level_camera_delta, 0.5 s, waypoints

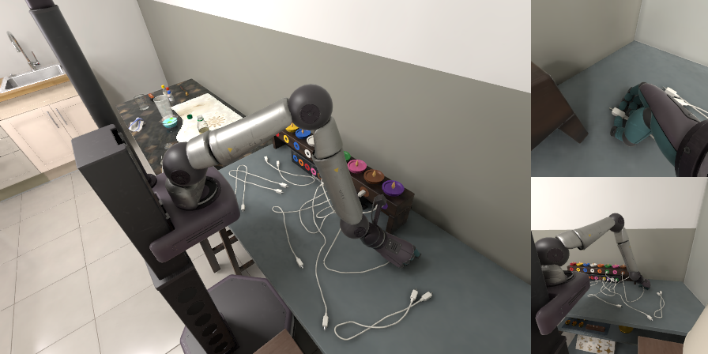R 323 801 515, 32 87 39, 78 0 -63, 4, tips 18 33 106, 18 61 108, 6 43 74, -10 40 66, -21 39 60. Base. Camera 801, -9 65 75, 99 13 0

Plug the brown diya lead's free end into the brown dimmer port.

R501503500500500500496t502521488i504480487m500500497r500500497l500500498
